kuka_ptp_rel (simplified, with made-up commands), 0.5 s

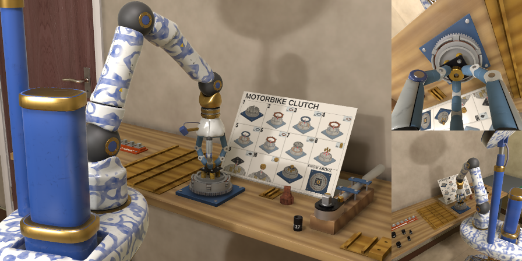R joints 25 18 -10 118 3 45 -45, 387 -233 99, -1 -1 -100, 99 14 -1, 23, tips 0 -20 146, 17 9 146, -16 9 145. Torso joints 538. Base. Camera -1229 -636 693, 92 26 -28, 27 -96 0

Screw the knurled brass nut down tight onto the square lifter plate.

PTP_REL {A1 -5.74, A2 0.24, A3 -6.94, A4 0.35, A5 3.70, A6 -0.30, A7 33.07}
GRIP(8.6)
